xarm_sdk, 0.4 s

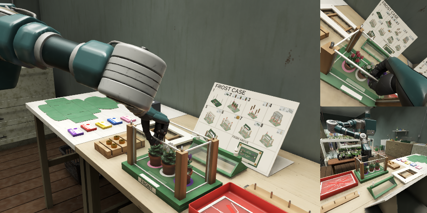R 451 -205 170, 1 -2 -100, 100 2 1, 0, tips 15 41 124, 23 56 125, 6 55 125, -10 43 55, -22 42 51. Base. Camera -78 -881 565, 60 74 -30, 78 -63 1
arm.set_servo_cartesian([450.6, -205.3, 169.7, 179.4, 1.0, 91.0])
arm.set_gripper_position(0)
arm.move_thumb(14.5, 41.4, 123.7)
arm.move_index(23.4, 55.7, 124.9)
arm.move_middle(6.3, 55.4, 125.2)
arm.move_ring(-10.3, 43.3, 55.4)
arm.move_little(-22.1, 42.0, 50.6)
base.move(0.0, 0.0, 0.0)

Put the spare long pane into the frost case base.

arm.set_servo_cartesian([450.0, -205.4, 167.4, 179.3, 1.0, 90.9])
arm.move_thumb(14.5, 47.9, 121.2)
arm.move_index(22.9, 52.2, 123.8)
arm.move_middle(5.8, 50.8, 122.6)
arm.move_ring(-10.1, 42.8, 55.5)
arm.move_little(-21.6, 42.0, 50.5)
